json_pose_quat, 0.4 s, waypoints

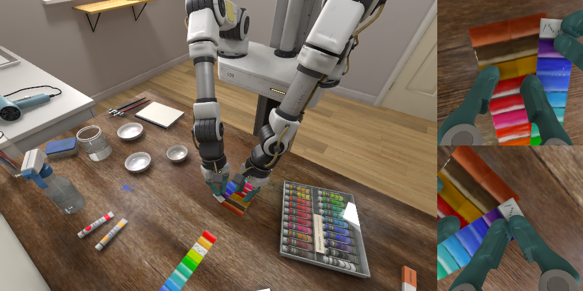R 510 106 22, 16 31 -94, 88 -47 0, 0. L 474 169 24, 32 -14 -94, -39 -92 0, 22. Camera 790 324 552, -56 -44 -70, -62 79 0
{"right": {"position": [0.510, 0.106, 0.022], "rotation": [0.093, -0.844, -0.506, -0.153], "gripper": 0.000}, "left": {"position": [0.474, 0.169, 0.024], "rotation": [0.036, 0.965, -0.194, 0.175], "gripper": 0.022}}

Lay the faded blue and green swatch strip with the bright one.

{"right": {"position": [0.509, 0.106, 0.013], "rotation": [0.090, -0.844, -0.506, -0.152]}, "left": {"position": [0.473, 0.169, 0.012], "rotation": [0.035, 0.965, -0.194, 0.175]}}
